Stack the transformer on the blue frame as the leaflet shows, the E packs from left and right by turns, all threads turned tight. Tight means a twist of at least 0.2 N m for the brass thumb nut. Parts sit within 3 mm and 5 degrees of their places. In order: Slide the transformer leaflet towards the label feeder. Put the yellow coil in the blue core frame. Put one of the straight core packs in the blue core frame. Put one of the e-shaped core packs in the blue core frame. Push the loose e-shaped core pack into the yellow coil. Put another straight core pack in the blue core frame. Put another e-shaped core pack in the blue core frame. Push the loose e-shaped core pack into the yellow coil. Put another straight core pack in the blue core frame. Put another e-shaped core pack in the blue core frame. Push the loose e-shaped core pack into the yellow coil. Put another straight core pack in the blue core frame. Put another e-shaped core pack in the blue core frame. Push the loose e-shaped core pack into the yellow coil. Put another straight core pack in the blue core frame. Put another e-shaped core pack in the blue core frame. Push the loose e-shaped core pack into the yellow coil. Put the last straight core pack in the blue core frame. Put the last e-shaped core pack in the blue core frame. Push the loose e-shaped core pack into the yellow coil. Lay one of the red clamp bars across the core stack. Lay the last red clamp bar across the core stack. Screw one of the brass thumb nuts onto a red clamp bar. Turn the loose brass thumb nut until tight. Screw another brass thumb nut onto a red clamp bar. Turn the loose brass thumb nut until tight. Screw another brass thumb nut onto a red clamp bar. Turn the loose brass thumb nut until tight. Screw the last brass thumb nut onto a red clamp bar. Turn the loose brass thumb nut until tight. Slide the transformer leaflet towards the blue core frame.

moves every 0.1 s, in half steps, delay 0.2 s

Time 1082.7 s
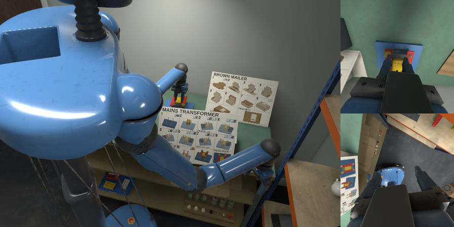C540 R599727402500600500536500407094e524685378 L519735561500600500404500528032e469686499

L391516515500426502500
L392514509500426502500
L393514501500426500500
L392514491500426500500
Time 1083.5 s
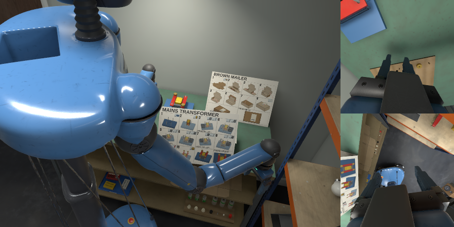C540 R599727403500600500536500407094e524685378 L475741565500600500429501429035e447695489

L403516468498432502500
L426524475500448502500
L452530484500466502500
L477528493500484500500
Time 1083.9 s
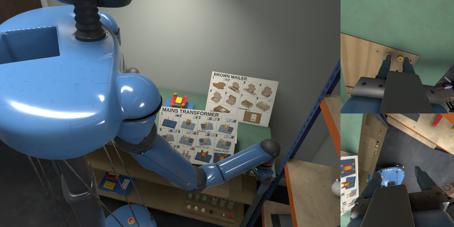C540 R599727402500600500536500407094e524685378 L449745558500600500484500401035e440697479

L492522499500494500500
L498514500
L500508500
hold
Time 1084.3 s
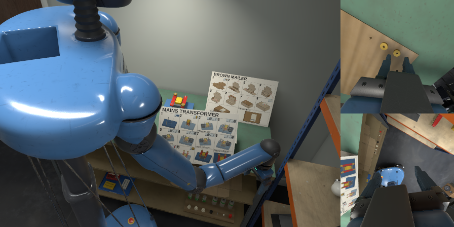C540 R599727402500600500536500407094e524685378 L442751556500600500501500400035e439698476

L500500500
hold
hold
hold
L500516500500500500497
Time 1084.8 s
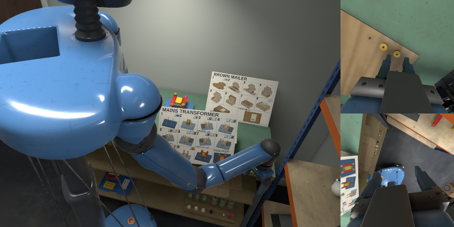C540 R599727402500600500536500407094e524685378 L442752556500600500501500400035e439698476

L502530500
L502532500
L500528500
L498524500
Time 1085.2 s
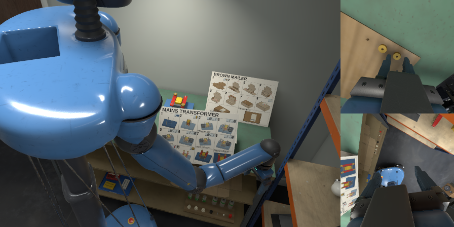C540 R599727403500600500536500407094e524685378 L443757556500600500500500400032e439698476

L500520500
L500512500
hold
hold
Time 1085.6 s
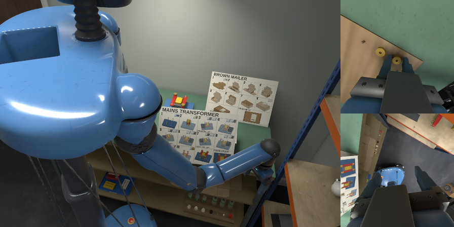C540 R599727403500600500536500407094e524685378 L443762556500600500500500400032e439698476

L500498500500502500468
hold
L500500500500500500500
hold
hold
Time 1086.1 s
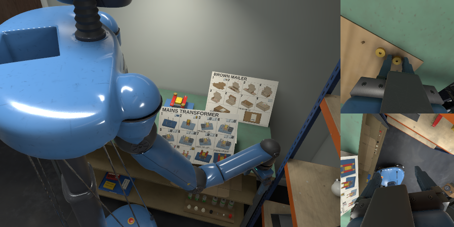C540 R599727403500600500536500407094e524685378 L442762556500600500500500400032e439698476

hold
hold
hold
L500472500500498500500
L504444501500494500500
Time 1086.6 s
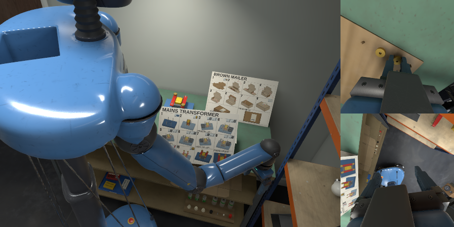C540 R599727403500600500536500407094e524685378 L442762556500600500500500400022e439698476

L523440507498472500500
L544446513498450500500
L559458517498434498500
L565470518496426499500
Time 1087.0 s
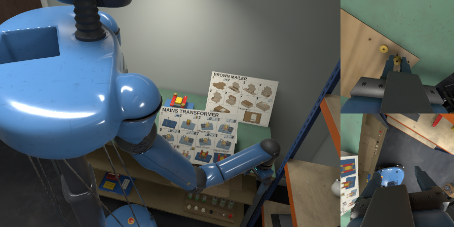C540 R599727403500600500536500407094e524685378 L445753557500600500510500400022e439698477

L565474520496424499500
L565474520496422500500
L565474520496422500500
L565474518498422500500
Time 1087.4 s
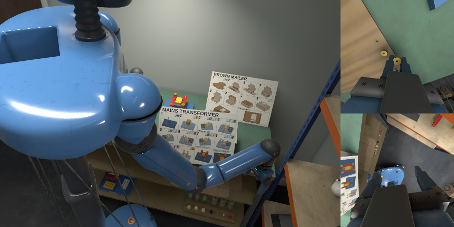C540 R599727402500600500536500407094e524685378 L457746560501600498553498415022e442696484

L565474518498422500500
L565474520496422500500
L565472520494422501500
L567472520494422501500
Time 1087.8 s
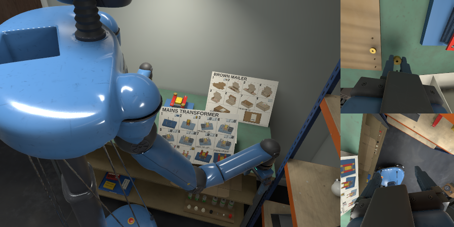C540 R599727403500600500536500407094e524685378 L473739565502600496594497467022e448694492

L565474520496422502500
L565474518496422502500
L565472518494422503500
L565472520494422503500
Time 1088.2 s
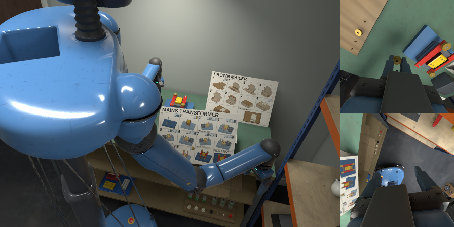C540 R599727403500600500536500407094e524685378 L488734569503600494597499525022e455689501

L565474520494422503500
L565474520495422505500
L565472520495422505500
L565472518495422505500
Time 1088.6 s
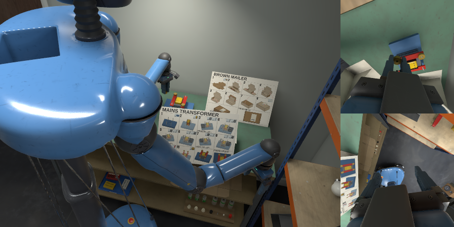C540 R599727403500600500536500407094e524685378 L502728574505600492566503575022e463683509

L565472518495422505500
L567472518495422505500
L565472520493422507500
L563474520493424507500
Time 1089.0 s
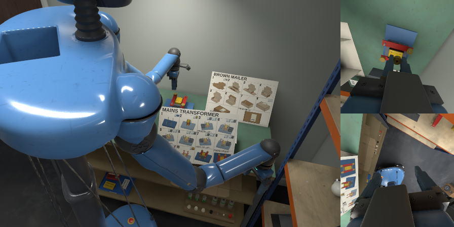C540 R599727403500600500536500407094e524685378 L517722578506599490512509599022e471674516

L555476517495434505500
L544482511497448504500
L523488505498472502500
L506494501500492500500
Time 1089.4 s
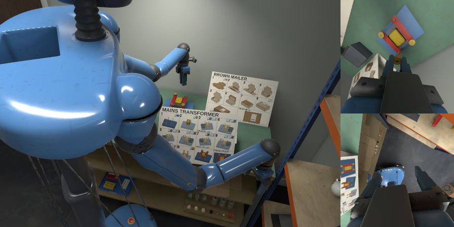C540 R599727403500600500536500407094e524685378 L530717582507599488458513590022e481661523

hold
hold
hold
hold
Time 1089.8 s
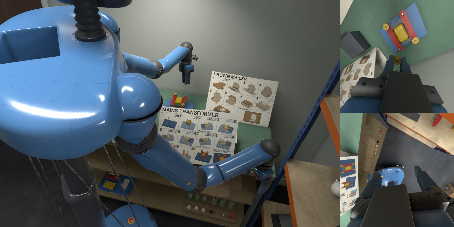C540 R599727403500600500536500407094e524685378 L534715583507599489447513583022e483658524

R500504500 L500504500
R500516500e500516500 L500516500e500516500
R498532500e500534500 L498532500e500534500
R498546500e500544500 L500546500e500542500
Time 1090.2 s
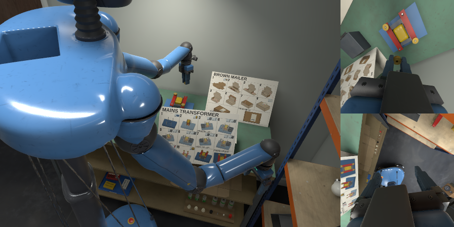C540 R599728403500600500536500407094e524685378 L534716583507599489447513584022e483658525

R500552500e498542500 L500550500e500542500
R500548500e500540500 L500546500e500540500
R500538498e500538500 L500538500e500538500
R500534498e500538500 L500534500e500538500
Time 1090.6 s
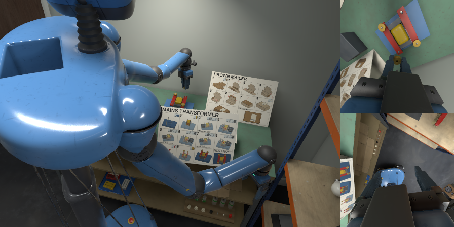C540 R599737403500600500536500407094e524693378 L533725583507599488447514584022e483666525

R500530498e502538500 L500528498e500540500
R500516500e502530502 L500516500e500532500
hold
L498498500
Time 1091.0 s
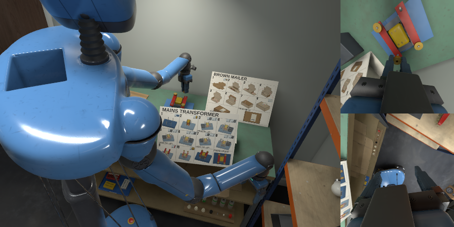C540 R599746402500600500536500407094e524701378 L534734583507599489447513584022e483675524

hold
hold
hold
hold
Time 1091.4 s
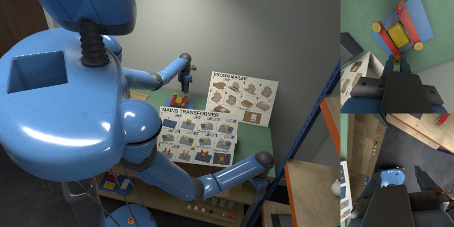C540 R599746403500600500536500407094e525703378 L533734583507599489447513584022e483676525

hold
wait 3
L508508503
L513516506498498500500
L511516505
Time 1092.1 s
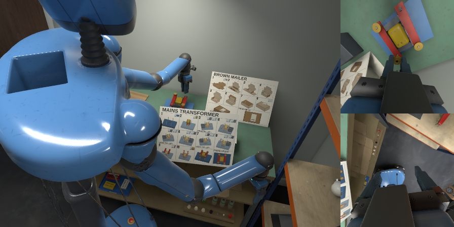C540 R599746403500600500536500407094e524703378 L534734583507599489447513584022e483676525

L504516501
L500514500
L498508500
L500502498
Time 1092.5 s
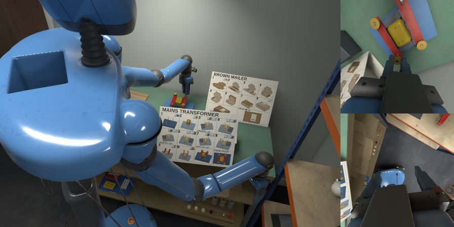C540 R599746403500600500536500407094e524703378 L536738584507599488446514583022e485672526

L501500496
L503502494
L503502494
L503502494502500502500
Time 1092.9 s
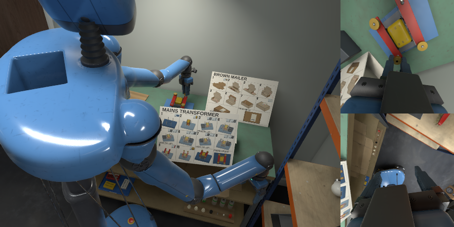C540 R599746403500600500536500407094e524703378 L535739583507599488446514583022e485672526

L503504494507500505500
L501506496513500508500
L500508498517502510500
L500508500511502507500
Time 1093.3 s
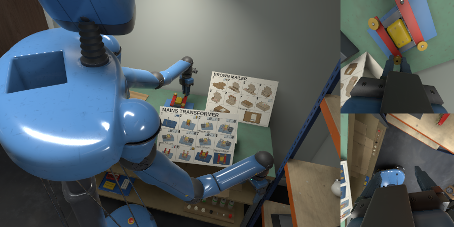C540 R599746403500600500536500407094e524703378 L536739583504600493445508583022e485674525

L500508500
L500506500
hold
hold
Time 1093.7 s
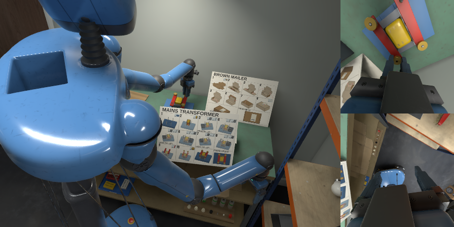C540 R599746402500600500536500407094e524703378 L536741583500600500446500584022e486677521

hold
L500502498
L500504500502506500500
L500504500500544498500
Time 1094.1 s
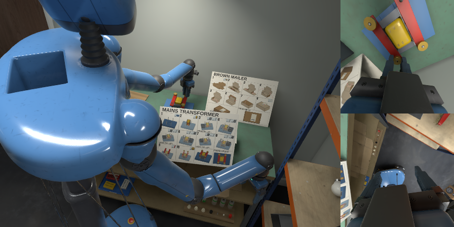C540 R599746403500600500536500407094e524703378 L536742583500600499446500584022e486677521

L500502500500586498500
L500502500500604500500
L500502500500608500500
L500502500500608500500
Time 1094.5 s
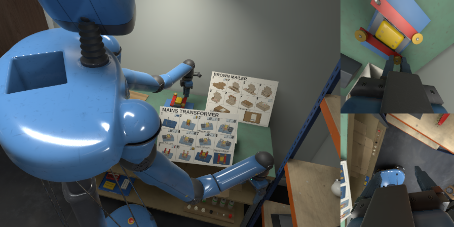C540 R599746402500600500536500407094e524703378 L536742583500600500477500597022e486678521

L500502498500608500500
L500502498500608500500
L500502498500608500500
L500502498500608500500
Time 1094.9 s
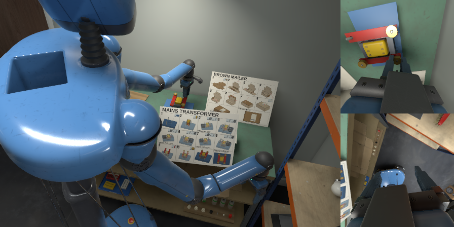C540 R599746403500600500536500407094e524703378 L536742584500600500564500577022e486678521

L500502498500608500500
L500502498500608500500
L500502498500606500500
L500502498500606500500
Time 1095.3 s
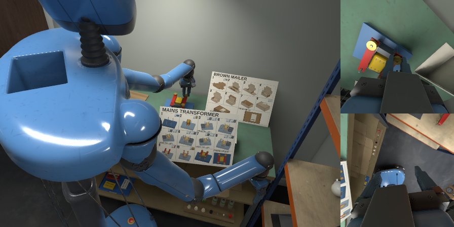C540 R599746403500600500536500407094e524703378 L536742584500600500600500506022e486678521

L498502498500608500500
L498502498500608500500
L498502498500608502500
L498502498500608502500
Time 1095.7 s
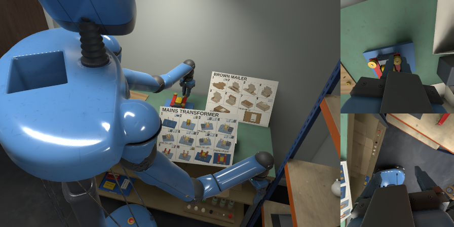C540 R599746403500600500536500407094e524703378 L536742584500600500573500431022e486678521

L498502498500608500500
L498502498500608500500
L498500500500608502500
L498500500500608502500
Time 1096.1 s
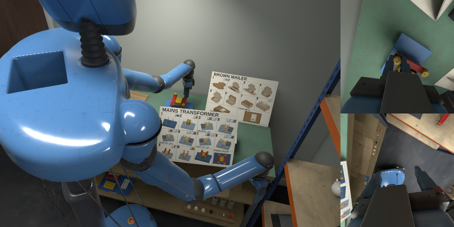C540 R599746403500600500536500407094e524703378 L536742583500600501509500400022e485678521

L498500500500606500500
L498500500500608500500
L498500500500608500500
L498500500500608500500
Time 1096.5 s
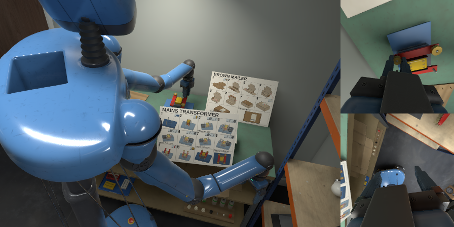C540 R599746402500600500536500407094e524703378 L536742583500600500427500432022e485678521

L498500500500608500511
L500500500500606500500
L500500500500592500500
L500500500500516500500
